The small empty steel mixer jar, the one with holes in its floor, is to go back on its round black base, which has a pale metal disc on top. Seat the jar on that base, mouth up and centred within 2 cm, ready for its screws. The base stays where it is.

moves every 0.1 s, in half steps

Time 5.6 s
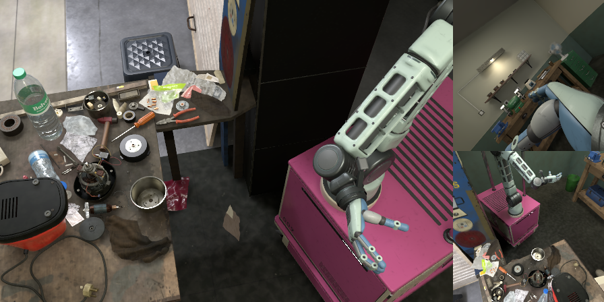C557 R580717337579497439439498421081t513490603i518589604m503590605r489590602l476588586e626673450

R502498500t500501500i500499500m500499500r500499500
R492496502502504500500t500509501i500491501m500491500r500491500l500493504
R479492507503512497500t500512501i500486501m500488500r500488500l500491504
R461486511505522495500t500514501i500487501m500488500r500489500l501491504
R446482517506530492500t500512500i500488500m500488500r500488500l501492503
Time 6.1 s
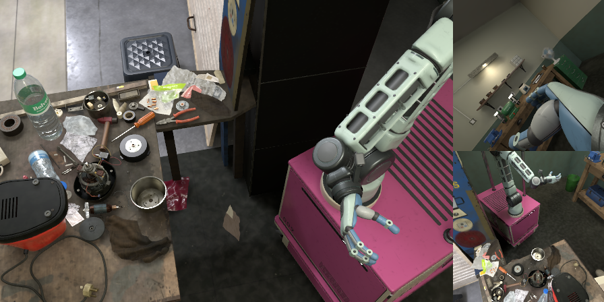C557 R573715338571497430430502429059t513503605i518574606m503577605r490577602l477578590e629674451

R441482518508534490500t500512500i500489500m500488500r500488500l500488502
R442486517510534489500t500512500i500490500m500488500r500488500l500485501
R441490520510536489500t500501500i500500499m500498500r500494500l500493500
R441492522508536490500t501509498i500495499m500498499r500494500l500496500
R443494521508536492500t500502500i500496500m500495500l500498500
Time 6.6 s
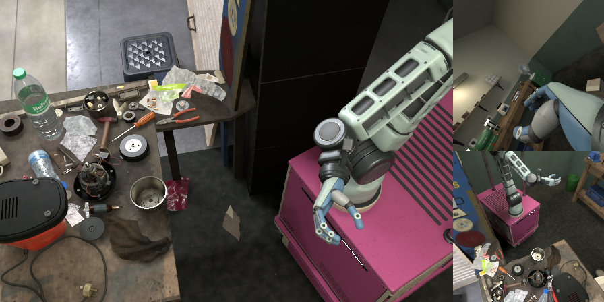C557 R555712344544497410411515456036t513516604i518563605m503566605r490563602l477564592e639677453

R444496523510536491500t500503500m500495500
R446498525510534489500t499501500m500496500
R446502525508534490500t501512498i500494499m500498499
R446506525508536492500t500500501i500499500m500499500
R448508524510536491500t501508499i500495499m500497500
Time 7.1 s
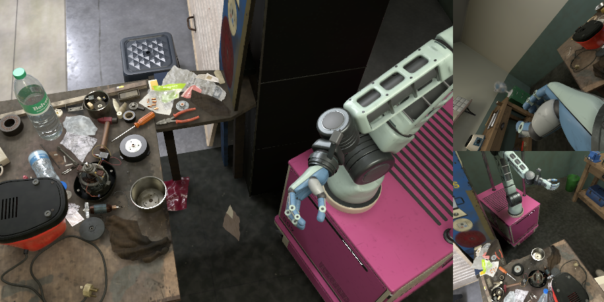C557 R539713350512503401404525489025t513521604i518558605m503560605r490561602l477563592e646680452

R451512526510534489500t499496501i500502501m500500501
R451514528508534490500i500502500
R448516531508536490500m500501500
R450518530508536492500
R450522530510536491500t500499500i500501500
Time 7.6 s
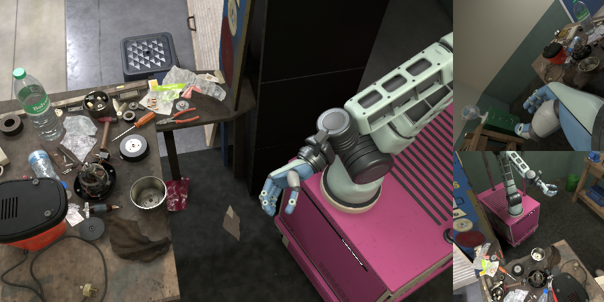C557 R524718359480512403409534523028t512519605i518560605m503560605r490561602l477563592e647680448

R450524530510536489500
R452526532508534490500
R452530534508534490500
R450532534510536489500
R450532534510536491500
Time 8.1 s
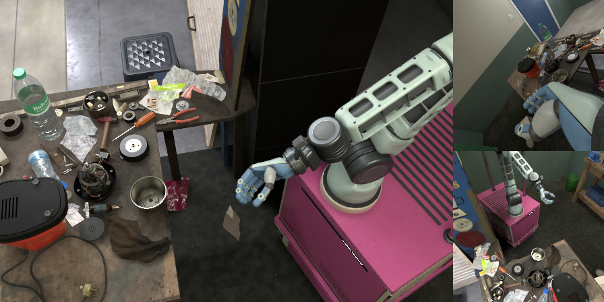C557 R509727368451523416425539554029t512519605i518560605m503560605r490561602l477563592e641677442

R453534536508534492500
R453538536508534490500
R451542536510536489500
R451544538510536489500
R452544540508536490500
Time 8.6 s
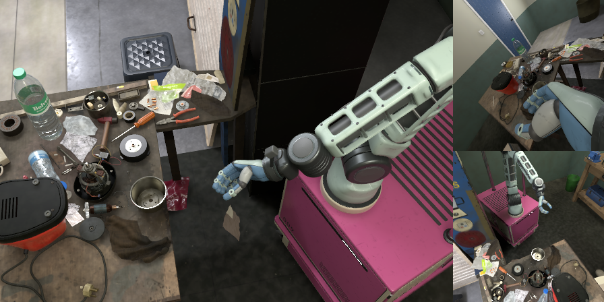C557 R495739380429535439451539578029t512519605i518560605m503560605r490561602l477563592e629672431

R453546538508534492500
R450550540510534491500
R450552540510536489500
R450552540508534490500
R450556540508534492500
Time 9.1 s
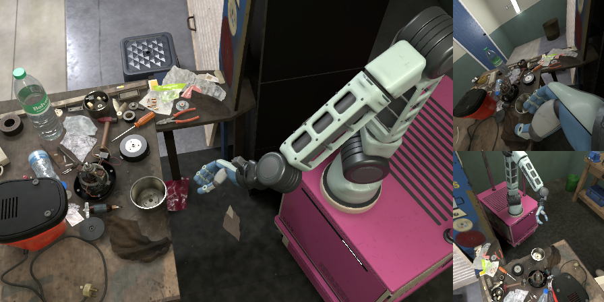C557 R480753392417546467483535592029t512519605i518560605m503560605r490561602l477563592e604668427

R448558541510536491500
R450560540510536489500
R450562540508534490500
R448568541508536490500
R451564536508532492500
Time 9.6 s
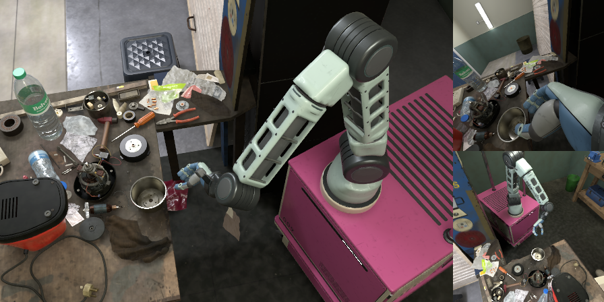C557 R466772404417555500518527595029t512519605i518560605m503560605r490561602l477563592e568672428

R456562531508530492500e381540501
R465554525507526494500
R473544518505520495500
R486528511503512497500
hold
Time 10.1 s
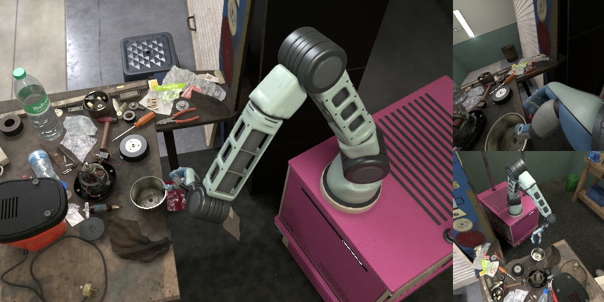C557 R458784410421559518536521591029t512519605i518560605m503560605r490561602l477563592e544681427

hold
hold
R502498500
hold
hold
R502494500
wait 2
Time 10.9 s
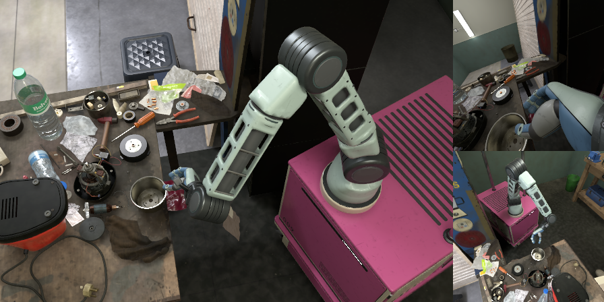C557 R458783410421559518536521591029t512519605i518560605m503560605r490561602l477563592e544681427

R502500501
R493510514
R482520527
R473534533
R467544534
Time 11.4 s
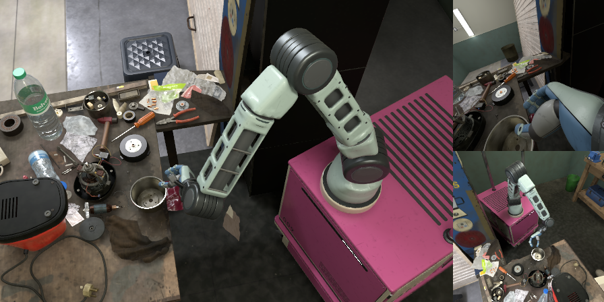C557 R454790416421559518536521591029t512519605i518560605m503560605r490561602l477563592e540683428

R466550530
R469552524
R476546514
R485538508t500504500i500497500m500496500r500495500l500496500e462528505
R493530504i500496500m500495500
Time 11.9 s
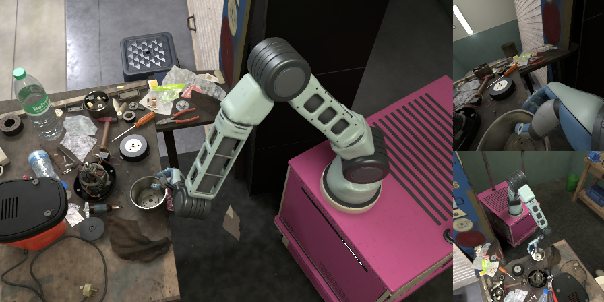C557 R447803421421559518536521591025t512521605i518559605m503558605r490559602l477560592e527691430

R499518502t500502500i500498500m500498500l500496500
R500508500t500505499i500498500m500499500
Rt500501500m500499500
Rt500505499i500498500
Rt500502500i500497500m500497500r500496500l500496500
Rt500504500i500496500m500495500r500495500l500495500
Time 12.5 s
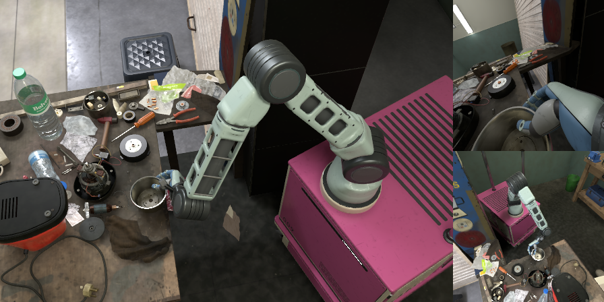C557 R446805421421559518536521591016t513526604i518555605m503555605r490555602l477557592e525693430

Ri500496500m500495500r500494500l500495500
Rt500503500i500495500m500495500r500494500l500494500
Rt500503500i500495500m500495500r500494500l500494500
Rt500504500i500495500m500495500r500494500l500494500
Ri500495500m500495500r500494500l500494500
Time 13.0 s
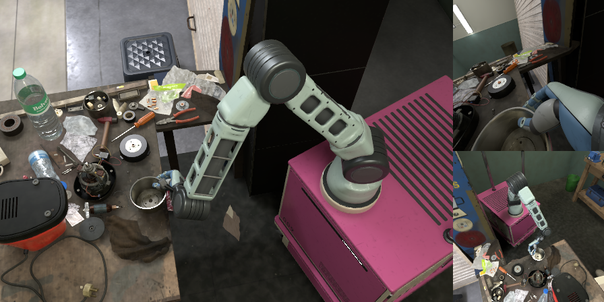C557 R446805421421559518536521591005t513530604i518548605m503547606r489546603l476548592e525693430

Rt500504500i500495500m500495500
Rt500501500i500497500m500499499r500496499l501496500
Rt501507497i500498498m500498498r500498499
Rt501513495i499496497m500497498r500498499
Rt502515494i499495497m500496498r501498499
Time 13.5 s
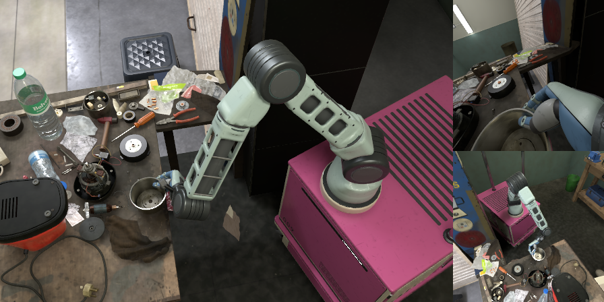C557 R446805421421559518536521591000t513532604i518544604m503545605r489542603l477542592e525693430

R502494500r501497499
R502486501
R502474501
R501460504t502513495
R497450507
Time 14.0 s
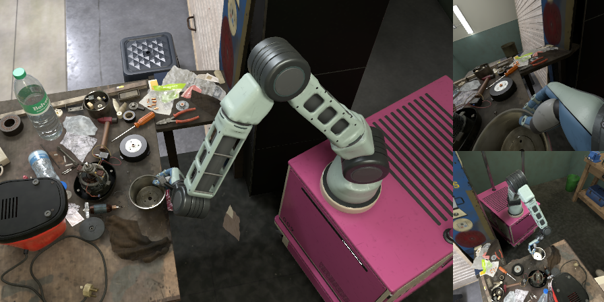C557 R446801421421559518536521591000t512533604i517544604m503546605r489544603l477542592e528690430

R497450513
R496462517r501495497
R498476511
hold
R502496500
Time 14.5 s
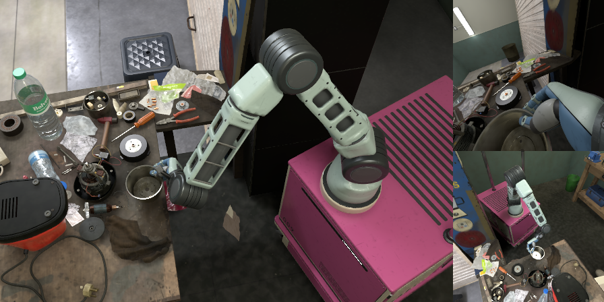C557 R445793424421559518536521591000t512533604i517544604m503546605r489544603l477542592e534687432

hold
R501496504
R495492515498496500500
R487490534496488501500i500496499m501495498r501496498
R477488552496480501500
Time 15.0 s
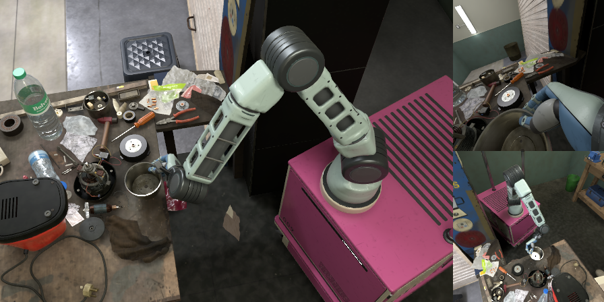C557 R443792428420559514532522592000t512533604i517544604m503546605r489544603l477542592e535686434

R471488568494476499500e523488544
R466488582494472499500e525488554
R463490587494470499500
R462494591494468499500
R461496589492468500500
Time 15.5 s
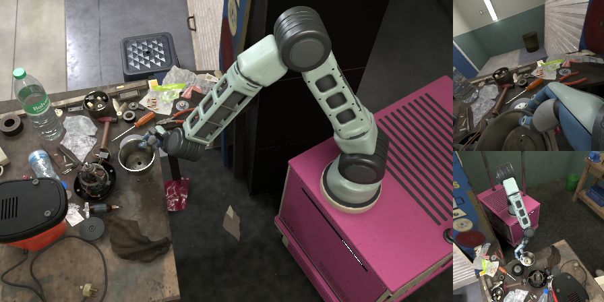C557 R433791449421560490507526596000t512532604i517544605m504546606r490544603l477542592e541683447

R464498582492470500500
R465504578494474499500
R473508562498484500500e488516546
R481512543498494500500e484518537
R490512527
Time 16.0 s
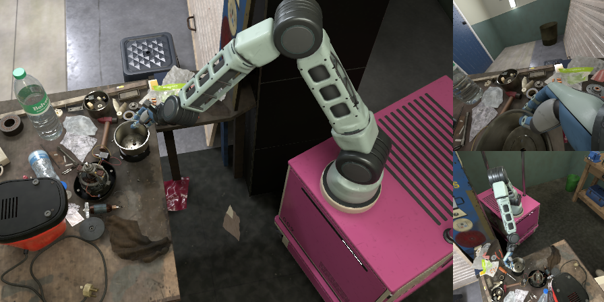C557 R425794467425560473489530595000t512532604i517544605m504546606r490544603l477542592e539687459

R495512515
hold
hold
hold
R502496500
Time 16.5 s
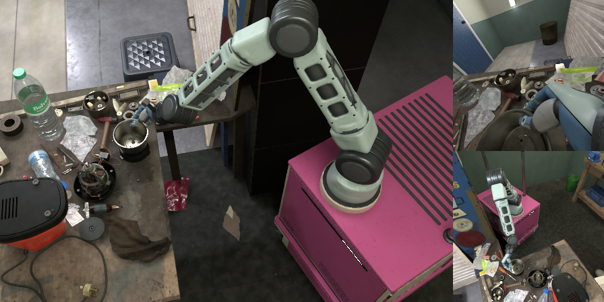C557 R424796469425560473489530595000t512532604i517544605m504546606r490544603l477542592e538688460

hold
R500500498498500499500t504513495i500497499m500494497
R500502498495500497500
R500500498495500497500
hold
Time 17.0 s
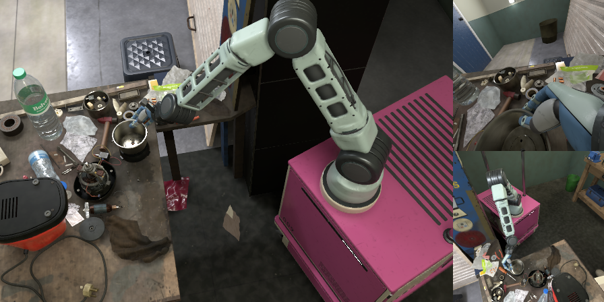C557 R423797469426561472490532594000t513532604i517544605m503546605r490544603l477542592e537688460

hold
hold
R504498499
R504502499
R504504499
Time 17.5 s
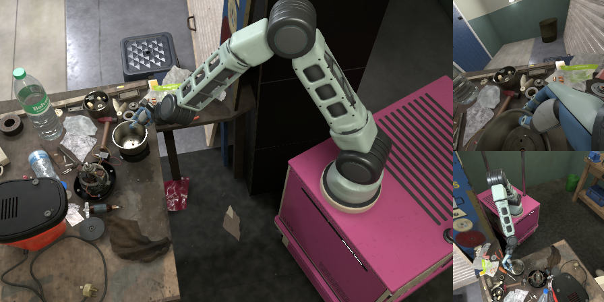C557 R423798469426561472490532594000t513532604i517544605m503546605r490544603l477542592e536689460

R504504499
R504502499
hold
hold
Rt502510497i500498499m500496498r500497498
Rt501503499i500499500m500498499r500499499
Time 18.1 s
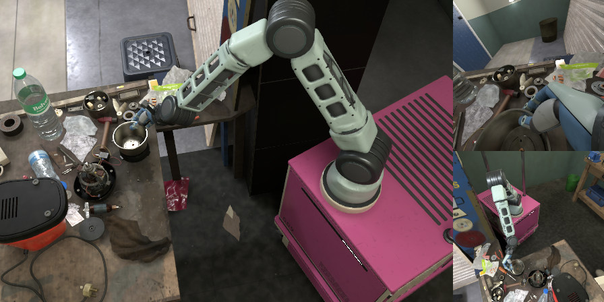C557 R423799469426561471490532594000t513532604i517544605m503546605r490544602l477542592e536689461

Rt500499500i500501500m500501500r500501500l500501500
Rt500498500i500502500m500502500r500503500l500503500
Rt500498500i500504500m500504500r500504500l500504500
Rt500497500i500505500m500505500r500505500l500505500
Rt500494500i500508500m500507500r500508500l500510500
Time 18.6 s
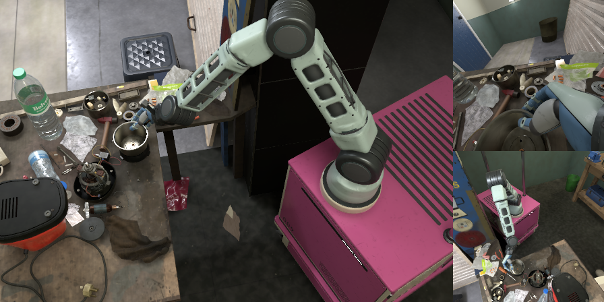C557 R423799469426561471490532594007t512529604i517547605m503550605r489548602l477546592e536689461

Rt500496500m500505500r500507500l500508500
hold
Rl500504500
R502496500t500496500i500505500m500503500r500504500l500506500
R504486501t500487501i500513501m500512500r500512500l500511500
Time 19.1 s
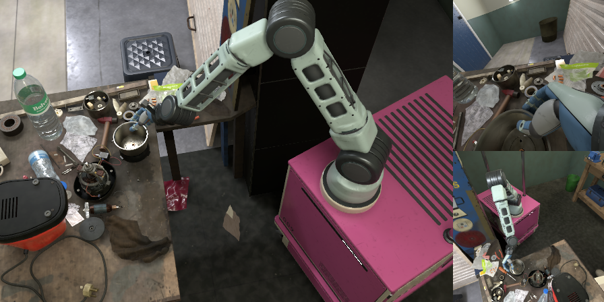C557 R423799469426561471490532594018t512524604i517555605m503555605r489556602l477556592e536689461

R506474501t500482500i500517500m500516500r500512500l499516500
R511460502500502502500i500513500m500513500r500511500l500513500
R517450504500504502500r500508500
R529438510499508504500l500503499
R536436514497510507500
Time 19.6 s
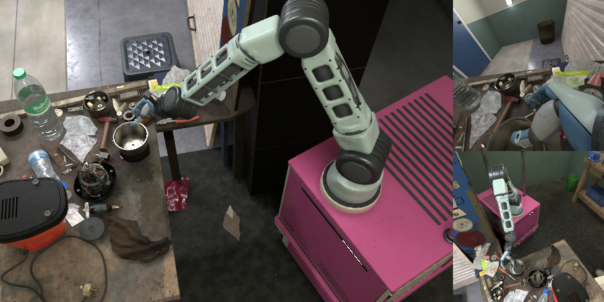C557 R427788470424559474493532594052t512507604i517572605m503572605r489572602l477573592e544683456

R542440515497510507500
R544446514497510505500l500501500
R538458512499510504500
R531470509499506504500
R518486506
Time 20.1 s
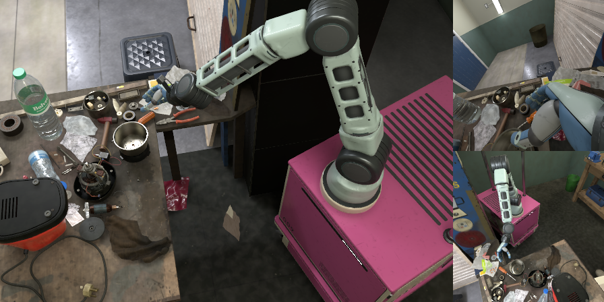C557 R437775474419555479499534594053t512506604i517572605m503572605r489572602l477574592e557676450

R507494503500502500500
hold
hold
hold
hold
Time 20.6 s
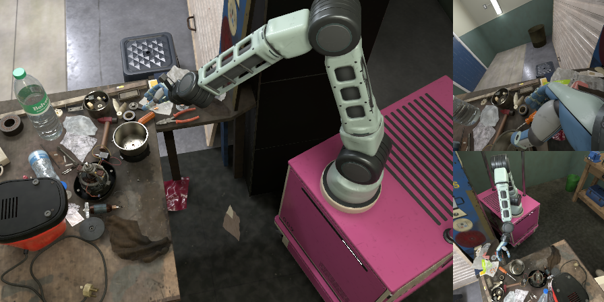C557 R437775474419555480500534594053t512506604i517572605m503572605r489572602l477574592e558676450

hold
hold
hold
hold
hold
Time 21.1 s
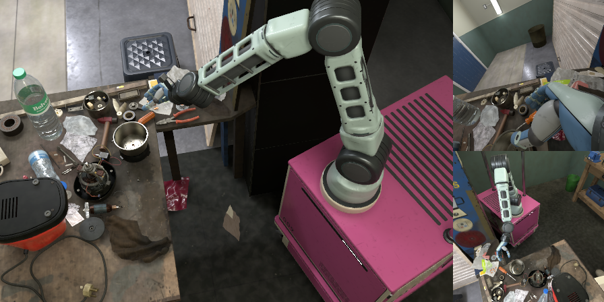C557 R437775474419555480500534594053t512506604i517572605m503572605r489572602l477574592e558676450

done
